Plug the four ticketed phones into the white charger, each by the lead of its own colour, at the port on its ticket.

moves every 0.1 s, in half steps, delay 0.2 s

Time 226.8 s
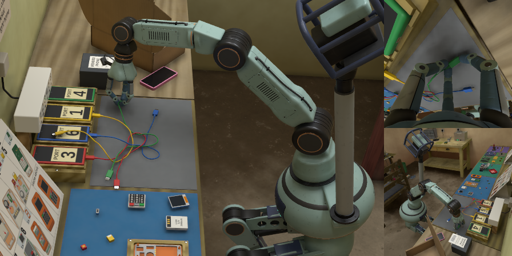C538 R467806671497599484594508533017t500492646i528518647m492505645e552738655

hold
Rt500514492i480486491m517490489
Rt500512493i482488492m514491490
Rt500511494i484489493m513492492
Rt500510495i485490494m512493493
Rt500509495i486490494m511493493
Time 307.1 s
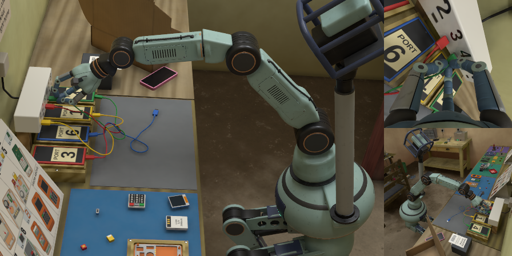C538 R424780634426568496462463585004t500491646i510506641m492505647e557730636

hold
Rt500511494i498499499m517489489
R494498499t500512494m518488489
R492498497i498499499
R490498497m519488488
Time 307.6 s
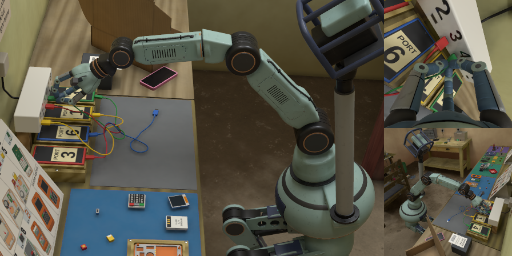C538 R424780633426567496462463585003t500492646i509505640m492506647e557731637

R490498497
hold
hold
Rt500513493i499499500
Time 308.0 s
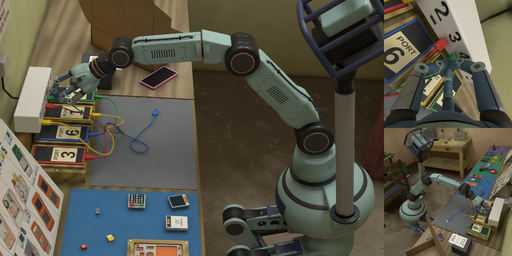C538 R423780633426567496462463585002t500492646i507504640m491505647e556731636

R492500499t500511494i500500501m517490489
R496500498t500501498i504503504m506496495
Rt500492500i509505506m495503499
R498500498t500489500i509505505m492504499
Rt500489501m491505500
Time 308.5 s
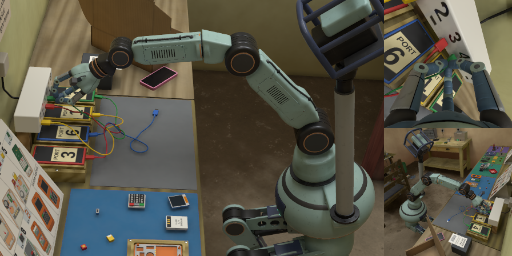C538 R423780633426567496462463585005t500490646i509505642m491505647e556731636

Rt500495501m493504501
Ri501501501m498502501
Rt500501500
R502500502m501500500
